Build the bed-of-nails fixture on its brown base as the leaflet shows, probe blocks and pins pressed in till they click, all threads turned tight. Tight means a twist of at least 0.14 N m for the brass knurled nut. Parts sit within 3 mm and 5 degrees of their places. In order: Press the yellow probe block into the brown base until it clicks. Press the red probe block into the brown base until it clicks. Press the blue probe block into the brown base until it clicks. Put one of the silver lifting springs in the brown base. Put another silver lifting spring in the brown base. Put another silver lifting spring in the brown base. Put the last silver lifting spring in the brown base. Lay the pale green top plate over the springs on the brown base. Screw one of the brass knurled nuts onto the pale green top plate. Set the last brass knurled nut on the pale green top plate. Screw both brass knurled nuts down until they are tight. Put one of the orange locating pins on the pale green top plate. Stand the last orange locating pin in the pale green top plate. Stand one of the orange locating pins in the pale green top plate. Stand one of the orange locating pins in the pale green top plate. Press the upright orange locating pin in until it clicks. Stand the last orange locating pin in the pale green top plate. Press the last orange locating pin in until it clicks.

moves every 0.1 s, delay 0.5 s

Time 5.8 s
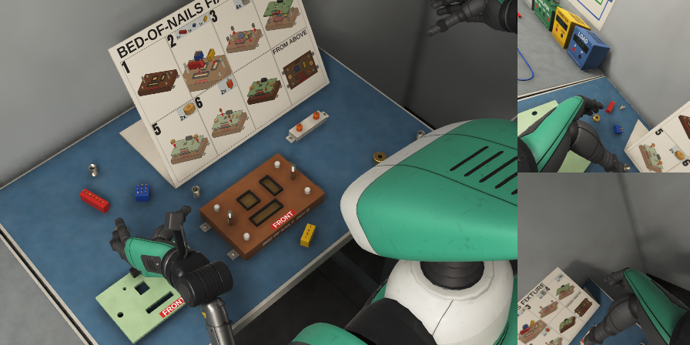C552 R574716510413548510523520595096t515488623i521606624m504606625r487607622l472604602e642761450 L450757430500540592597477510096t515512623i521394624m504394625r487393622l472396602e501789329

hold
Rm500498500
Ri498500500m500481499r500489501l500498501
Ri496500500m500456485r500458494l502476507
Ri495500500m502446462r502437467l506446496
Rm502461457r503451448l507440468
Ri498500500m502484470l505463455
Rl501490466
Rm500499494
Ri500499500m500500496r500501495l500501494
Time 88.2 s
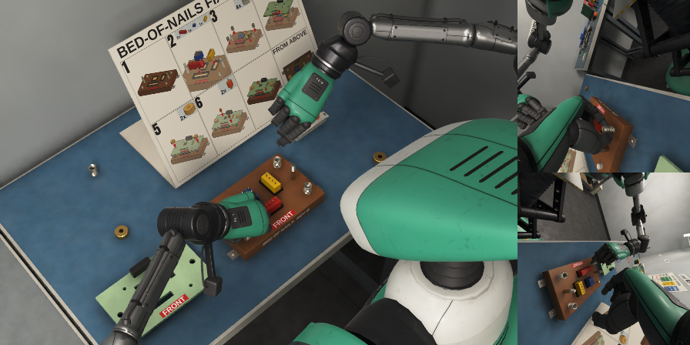C552 R509752473458590514462496408021t515522624i515573625m506543574r490540566l479539559e618714483 L490774432492591542404504473003t515465624i516439625m507455563r490457555l478458551e447727329

Lt500497499i500503499
Lt500501500i500499500
Lt500501500i500499500
Lt500502500i500498500
Lt500502500i500498500
Lt500506500i500495500m500500502r500501501l500501501
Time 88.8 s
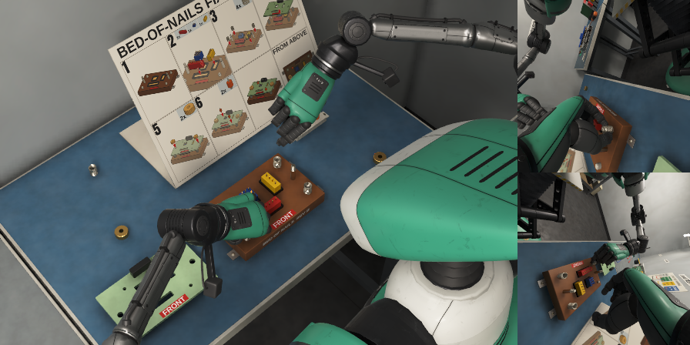C552 R509752473458590514462496408021t515522624i515573625m506543574r490540566l479539559e618714483 L490774433492591542404504473003t515465624i516439625m507455563r490457555l478458551e447727329

Lt500509500i499492500m500499504r500501502
Lt500508500i499494500m500501505r500502506l501502505
Lm500500506r500501504l501501504
Lm500501504r500501506
Lr500501505l501501503
Lm500500502
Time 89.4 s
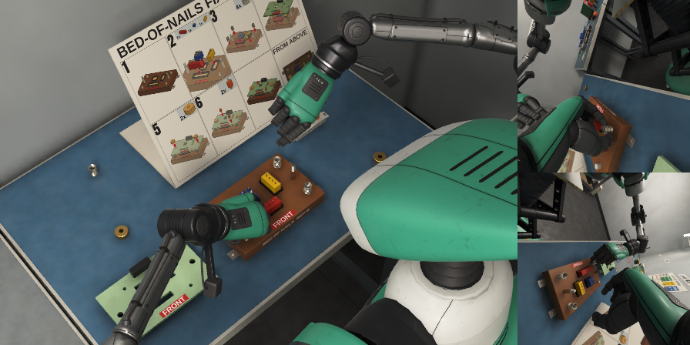C552 R509752473458590514462496408021t515522624i515573625m506543574r490540566l479539559e618714483 L490774433492591542404504473011t515471624i516434625m507455564r490458556l478459551e447727329

Ll501501502
Lm500500502r500500501l500500502
L500497499
L500494499
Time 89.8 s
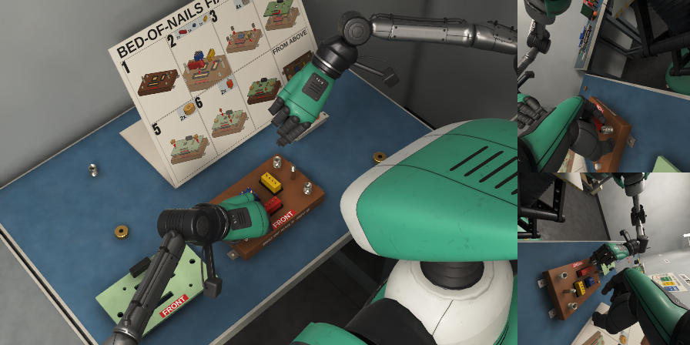C552 R509752473458590514462496408021t515522624i515573625m506543574r490540566l479539559e618714483 L490774433492591542404504473019t515477624i515429625m507455570r490459563l478460556e447727329

L501489500m500501501
L500485500
L499478501m500501501
L496473502500498500500
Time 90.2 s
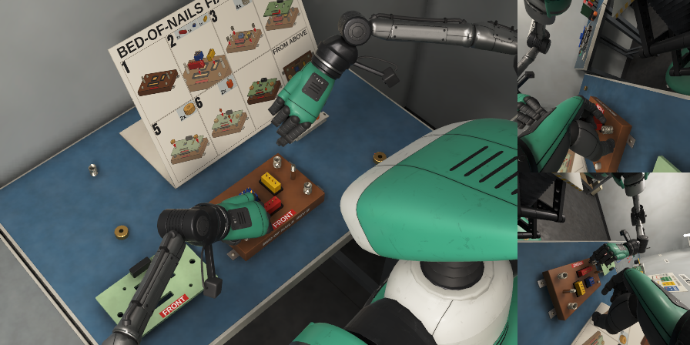C552 R509752473458590514462496408021t515522624i515573625m506543574r490540566l479539559e618714483 L490774432492591542404504473019t515477624i515429625m507456573r490460566l479461559e447727329

L484474507501493500500e499486500
L470479513502487501500
L460489518502484502500
L457497520502482503500
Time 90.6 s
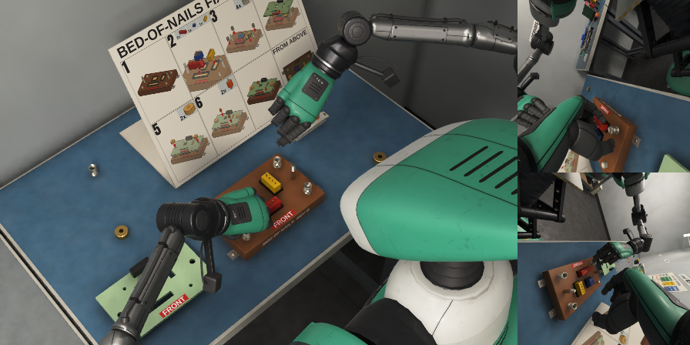C552 R509752473458590514462496408021t515522624i515573625m506543574r490540566l479539559e618714483 L490768433492590542404504473019t515477624i515429625m507457574r490460566l478461559e446725329

L456502520502482503500
L456503520503482503500e500497505
L456503520503482503500e500496507
L456503520503481503500e500496510
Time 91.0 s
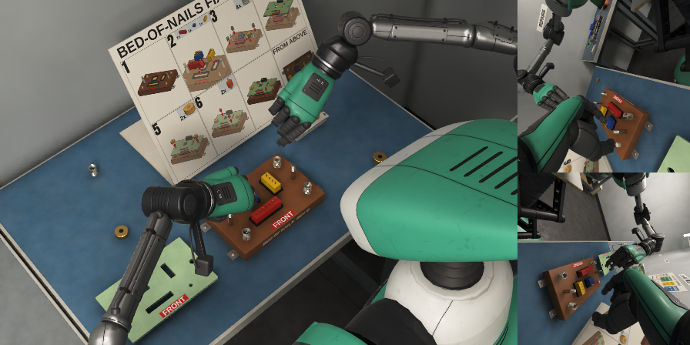C552 R509752473458590514462496408021t515522624i515573625m506543574r490540566l479539559e618714483 L479759438484590541409503458019t515477624i515429625m507457574r490460566l478461559e446721329

L456503520503481503500
L456503521503482503500
L456503521502482503500
L456505523502482503500
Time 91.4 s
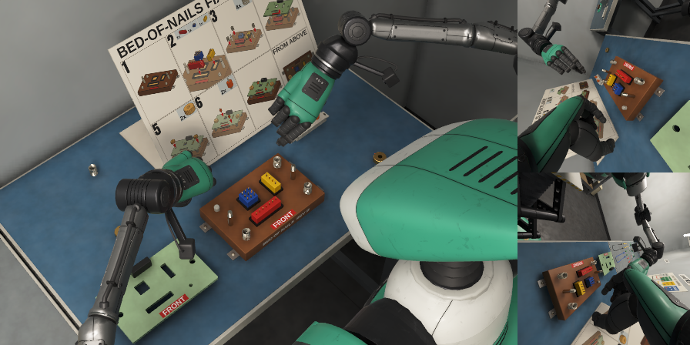C552 R509752473458590514462496408021t515522624i515573625m506543574r490540566l479539559e618714483 L459760446470587538424502436019t515477624i515429625m507457574r490460566l478461559e446720332

L457507526502485503500e503500528
L459510530502490503500e505502535
L462512533501494502500
L467516534
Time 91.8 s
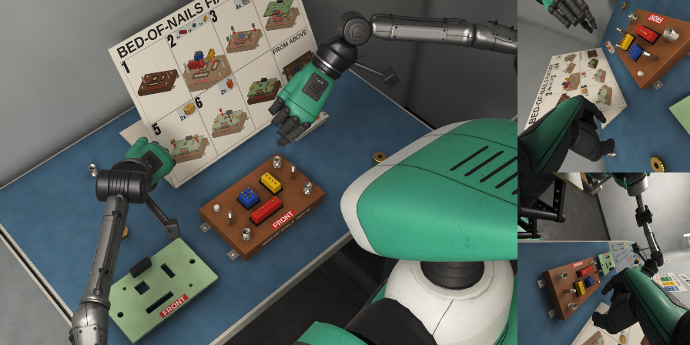C552 R509752473458590514462496408021t515522624i515573625m506543574r490540566l479539559e618714483 L440761455458585531444502417019t515477624i515429625m507457574r490460566l478461559e446719338

L477520526
L487522515501500501500
L494517507
L499510502
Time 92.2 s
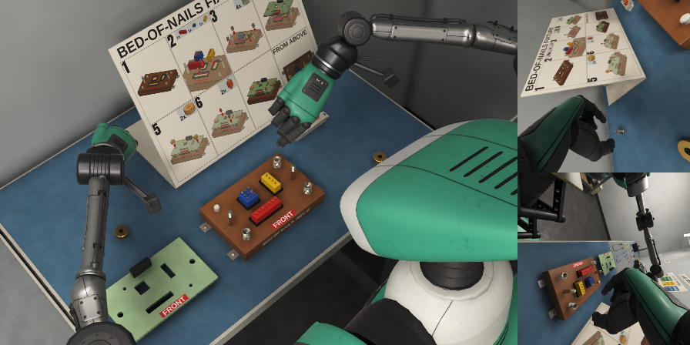C552 R509752473458590514462496408021t515522624i515573625m506543574r490540566l479539559e618714483 L422765467451584525458502409019t515477624i515429625m507457574r490460566l478461559e449721353

L500505500
hold
L501501500
hold
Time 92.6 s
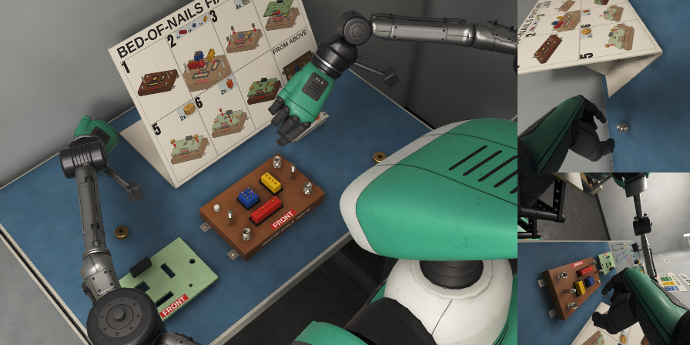C552 R509752473458590514462496408021t515522624i515573625m506543574r490540566l479539559e618714483 L415773475451583525459503409019t515477624i515429625m507457574r490460566l478461559e453726364

L500500500
hold
hold
L501505500
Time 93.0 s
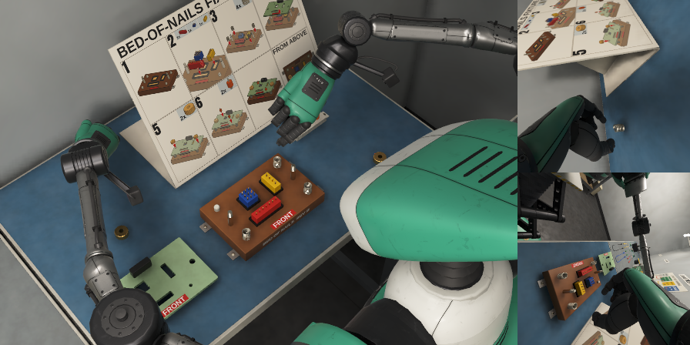C552 R509752473458590514462496408021t515522624i515573625m506543574r490540566l479539559e618714483 L415774475451583525459503409019t515477624i515429625m507457574r490460566l478461559e453727364

L501511501
L500513501
L500512500
L500510499
L500506500
